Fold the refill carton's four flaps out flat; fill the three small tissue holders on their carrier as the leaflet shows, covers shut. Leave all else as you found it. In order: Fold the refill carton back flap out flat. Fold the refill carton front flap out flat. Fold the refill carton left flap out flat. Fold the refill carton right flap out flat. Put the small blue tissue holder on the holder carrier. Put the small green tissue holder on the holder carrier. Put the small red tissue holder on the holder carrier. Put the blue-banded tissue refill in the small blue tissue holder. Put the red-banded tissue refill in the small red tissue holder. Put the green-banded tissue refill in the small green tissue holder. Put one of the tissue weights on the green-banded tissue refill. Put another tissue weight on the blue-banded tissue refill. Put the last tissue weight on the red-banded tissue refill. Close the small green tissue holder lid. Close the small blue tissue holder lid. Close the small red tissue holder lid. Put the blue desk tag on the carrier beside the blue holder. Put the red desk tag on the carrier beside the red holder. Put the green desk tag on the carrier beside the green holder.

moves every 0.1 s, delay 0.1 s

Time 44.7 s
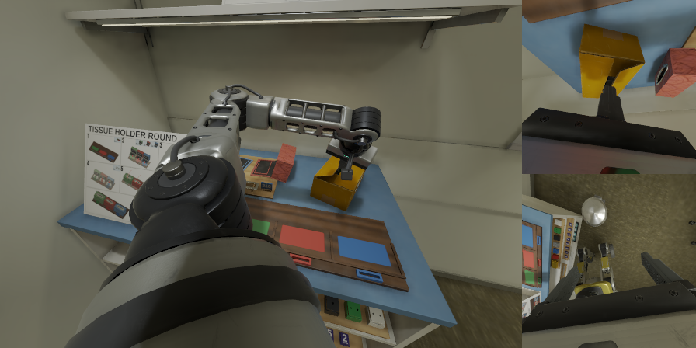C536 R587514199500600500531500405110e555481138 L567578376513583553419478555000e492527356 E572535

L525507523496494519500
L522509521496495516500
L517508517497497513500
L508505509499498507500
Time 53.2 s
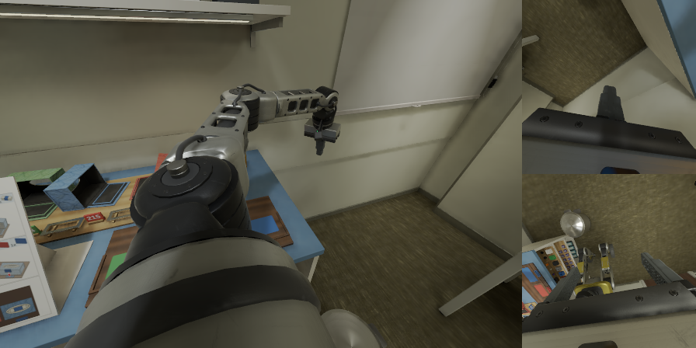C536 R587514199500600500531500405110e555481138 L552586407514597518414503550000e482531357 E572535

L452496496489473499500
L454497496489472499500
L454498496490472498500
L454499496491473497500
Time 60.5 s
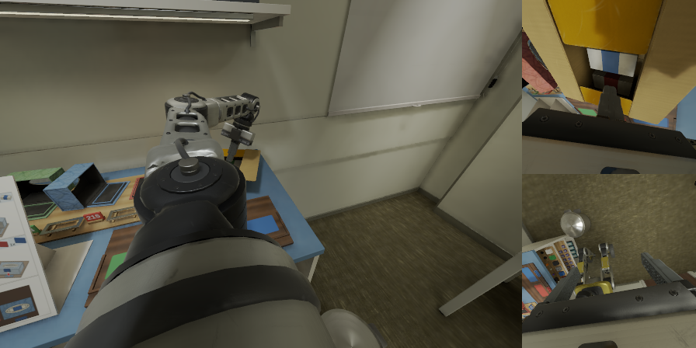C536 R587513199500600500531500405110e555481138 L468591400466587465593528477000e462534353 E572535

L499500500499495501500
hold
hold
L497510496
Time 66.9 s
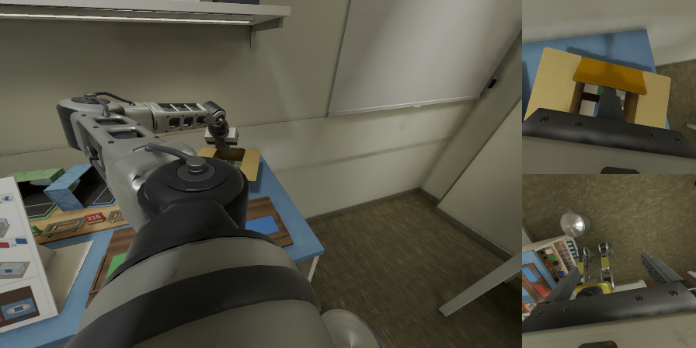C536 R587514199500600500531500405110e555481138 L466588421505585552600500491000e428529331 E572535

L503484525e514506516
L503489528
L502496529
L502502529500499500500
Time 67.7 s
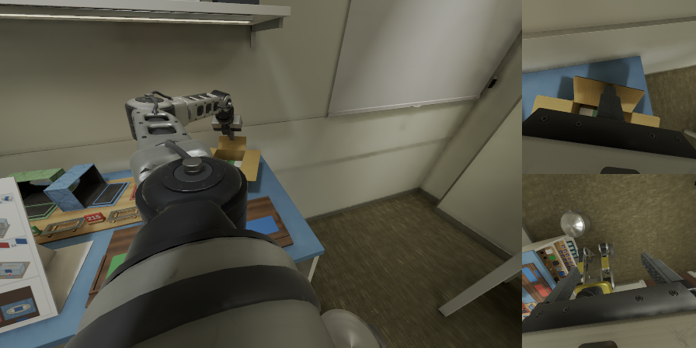C536 R587514199500600500531500405110e555481138 L468589444505586551600499492000e446533346 E572535

L500527509
L500529502
L499528495499500500500
L499525490496500500500
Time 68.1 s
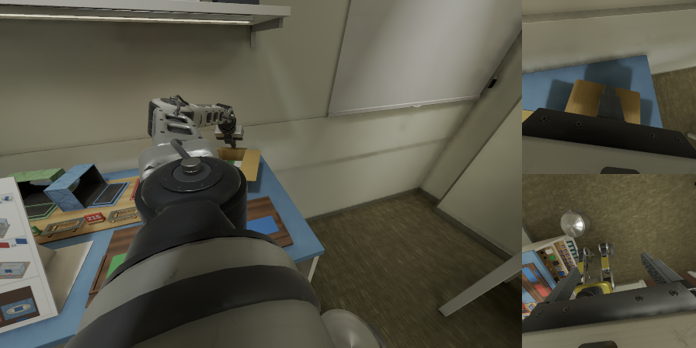C536 R587514199500600500531500405110e555481138 L468601445505586551600499492000e451534349 E572535

L498520487489500501500
L499514487485500502500
L501506492489500501500
hold
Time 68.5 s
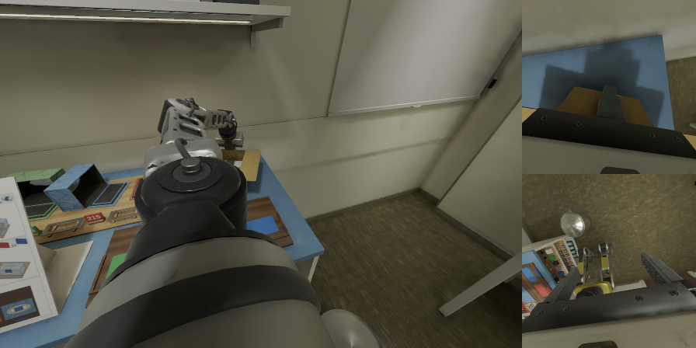C536 R587514199500600500531500405110e555481138 L468607440503593537600500492000e457535352 E572535

hold
hold
L500482500
L500463500
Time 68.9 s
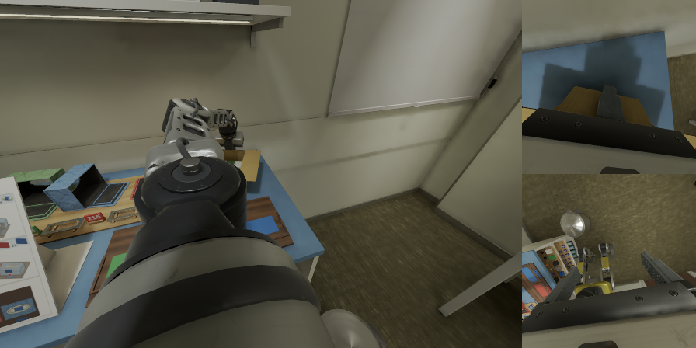C536 R587514199500600500531500405110e555481138 L468604440503593536600500492000e456535351 E572535

L499454500e487498493
L499459498
L499477487502500500500
L498496474505501500500
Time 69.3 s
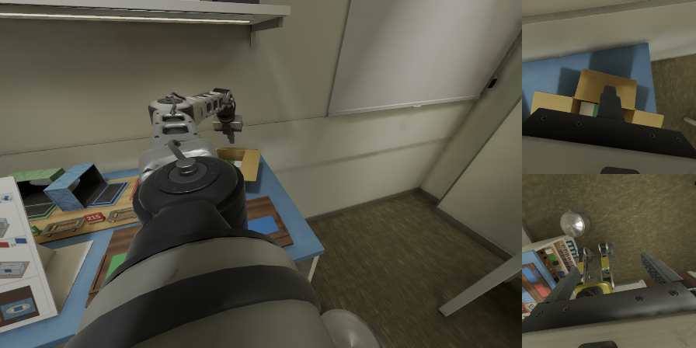C536 R587514199500600500531500405110e555481138 L468588438503593537600500492000e448534348 E572535

L497505466506501499500
L498507465505500499500e462499470
L499505476503500499500
L500502490
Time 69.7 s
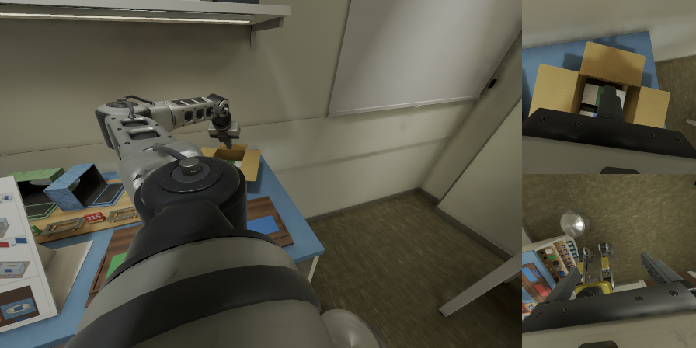C536 R587514199500600500531500405110e555481138 L467590425504589544600500492000e433533336 E572535

hold
hold
hold
hold
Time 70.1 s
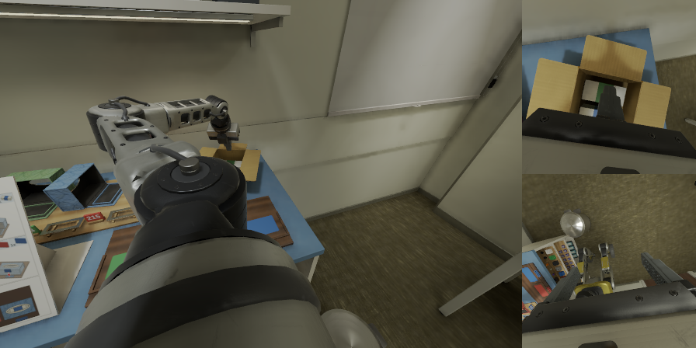C536 R587514199500600500531500405110e555481138 L467590424504590544600499491000e432533336 E572535

hold
L501514504500500501500
L501528508499500501500
L502530511
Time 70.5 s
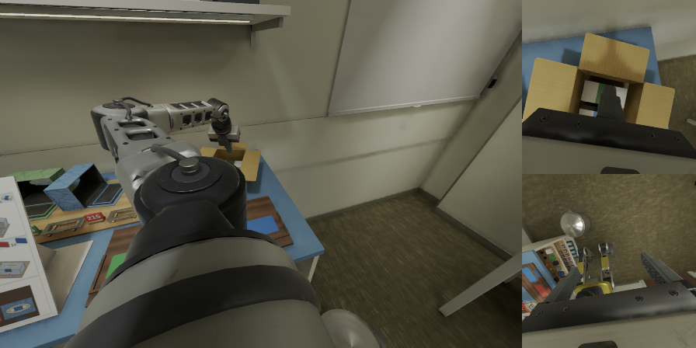C536 R587514199500600500531500405110e555481138 L467596426504590543600500491000e435533338 E572535

L501524512
L501513513
L501504514
L501500515
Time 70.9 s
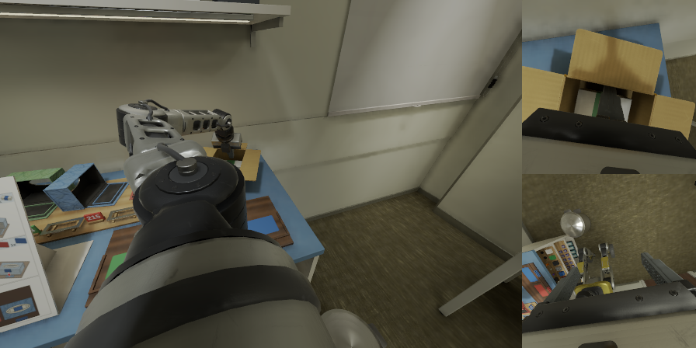C536 R587514199500600500531500405110e555481138 L468603432504590543600500491000e441535343 E572535

L501499515
L502500515
L501500514
L501500509
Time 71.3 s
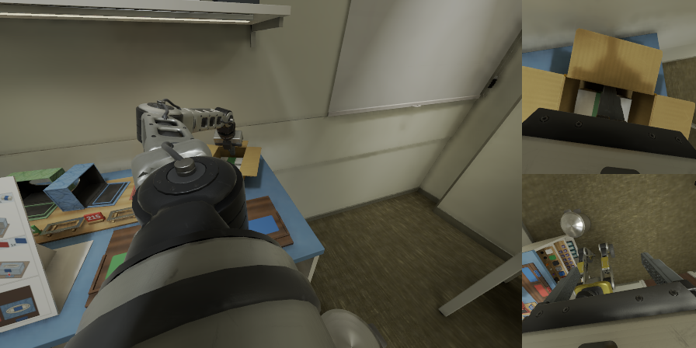C536 R587514199500600500531500405110e555481138 L468603438504590543600500491000e447536347 E572535

hold
hold
hold
L499490493
L499478488e481499488
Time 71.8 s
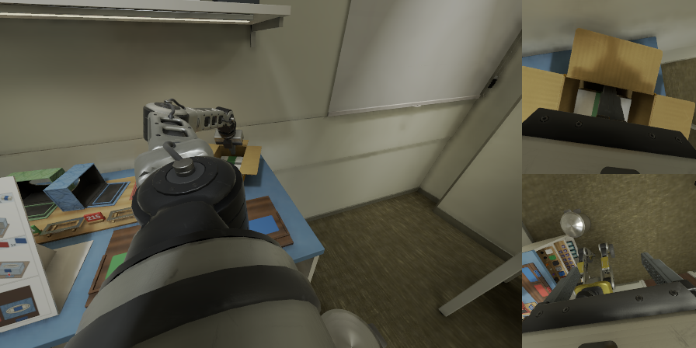C536 R587514199500600500531500405110e555481138 L468602439504590543600500491000e446535346 E572535

L498466489e482498489
L499461493e488497492
L499474497e495497497
L500491499
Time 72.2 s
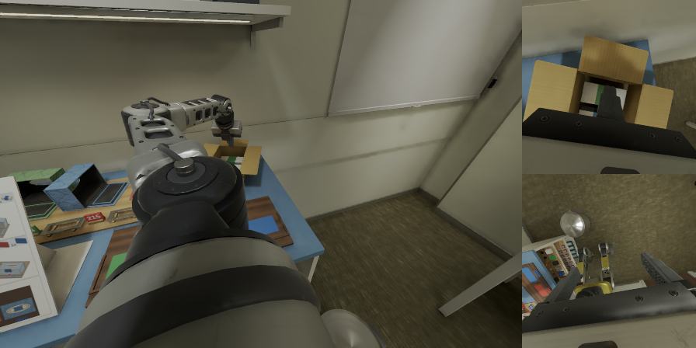C536 R587514199500600500531500405110e555481138 L468588435504590544600500491000e441534343 E572535

hold
hold
hold
Le500494501
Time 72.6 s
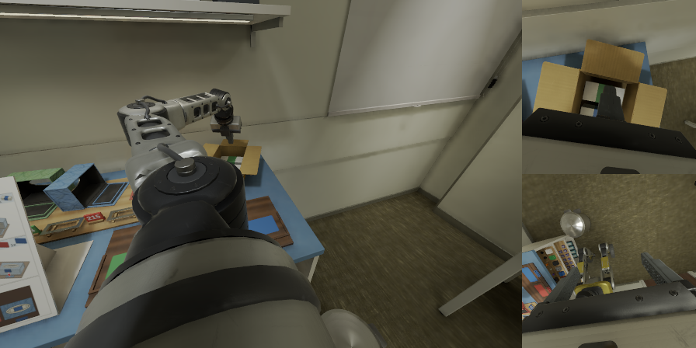C536 R587514199500600500531500405110e555481138 L468587434504590543600500491000e441534343 E572535

Re500499499 Le501487501
Le502483500
Le503484501
Le503487501
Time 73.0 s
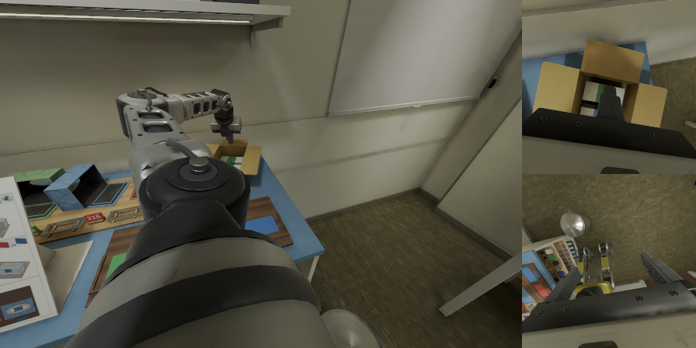C536 R587514199500600500531500405110e555481138 L468587434504590543600500491000e442528343 E572535

Le503488501
Le504485500
Le505485501
Le506487502
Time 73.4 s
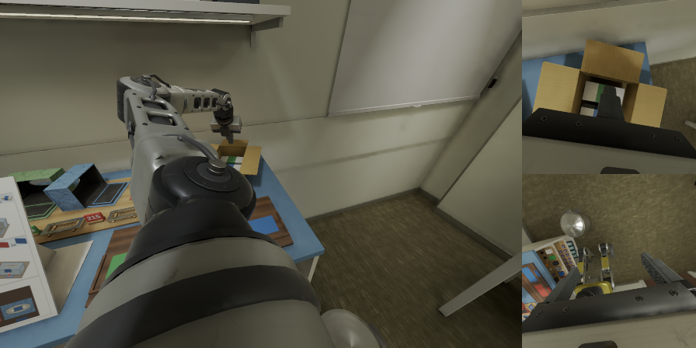C536 R587514199500600500531500405110e555481138 L468587434504590543600500491000e444522344 E572535

Le506487501
Le507487501
Le508487502
Le508488502
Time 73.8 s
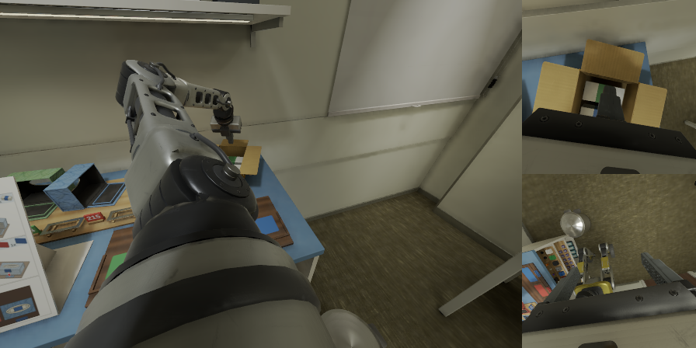C536 R587514199500600500531500405110e555481138 L468587434504590543600500491000e447516344 E572535

Le508489502
hold
Le504495501
hold
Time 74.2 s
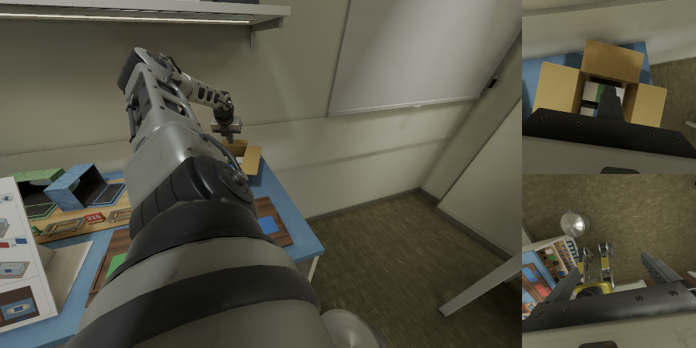C536 R587514199500600500531500405110e555481138 L468588434504590543600500491000e449513345 E572535

hold
hold
B496500501
B487500503
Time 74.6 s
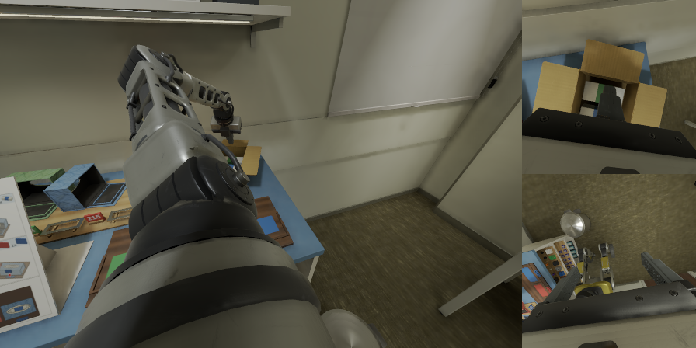C536 R587514199500600500531500405110e554481138 L468588434504590543600500491000e449513345 E572535

B476500505
B465500507
B456500509
B448499511
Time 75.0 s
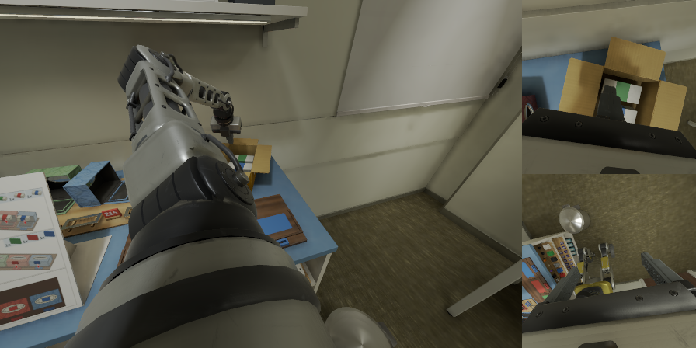C536 R587514199500600500531500405110e555481138 L468588434503590543600500491000e449513345 E572535

B442499512
B437499513
B435499514
B434499514
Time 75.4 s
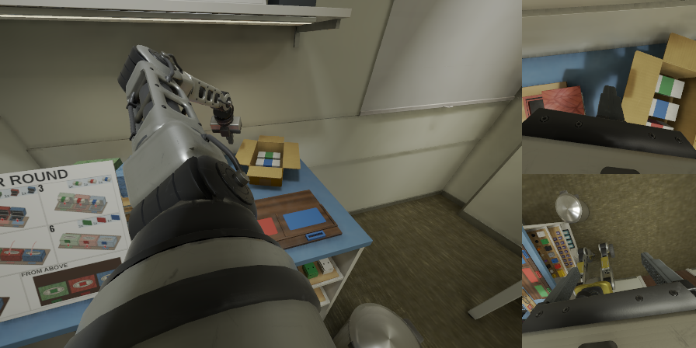C536 R587514199500600500531500405110e555481138 L468588434504590543600500491000e449513345 E572535

B435500513
B438500513
B443499512
B449499511
